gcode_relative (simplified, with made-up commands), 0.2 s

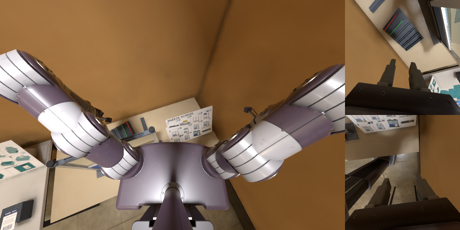R 193 -371 1230, -7 6 -100, 39 -92 -9, 59. L 299 453 1187, 16 27 -95, -93 37 -5, 34. Base. Head 0 62. Camera 4 3 1832, 47 0 -88, 0 -100 0

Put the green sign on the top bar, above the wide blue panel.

T1 G91 G1 X0.5 Y-1.3 Z-0.5
T2 G91 G1 X0.5 Y-1.2 Z0.4
